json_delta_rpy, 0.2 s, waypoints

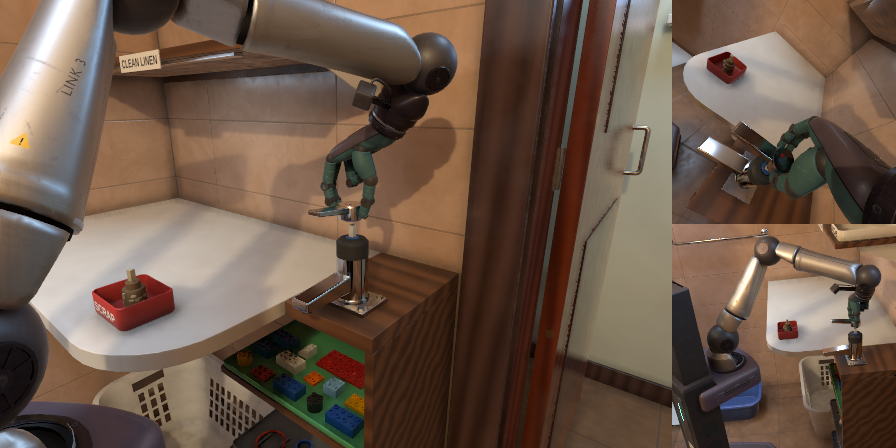R 463 -271 165, 0 0 -100, 60 80 0, 34, tips 15 21 124, 23 70 125, 6 70 125, -10 43 56, -22 42 51. Base. Camera -158 -273 327, 96 4 -29, 4 -100 -1

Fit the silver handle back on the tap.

{"arm": {"position": {"x": -2.3, "y": -6.4, "z": -3.0}, "rotation": {"roll": -0.1, "pitch": 0.1, "yaw": 0.1}, "grip": 0.20, "thumb": {"thumb_x": 2.1, "thumb_y": 28.9, "thumb_z": -8.2}, "index": {"index_x": -1.6, "index_y": -13.5, "index_z": -3.8}, "middle": {"middle_x": -0.3, "middle_y": -14.8, "middle_z": -5.0}, "ring": {"ring_x": -0.1, "ring_y": 0.3, "ring_z": -0.2}, "little": {"little_x": 0.6, "little_y": -0.8, "little_z": 0.5}}, "base": {"forward": 0.1, "left": -0.1, "turn_left": 0.0}}
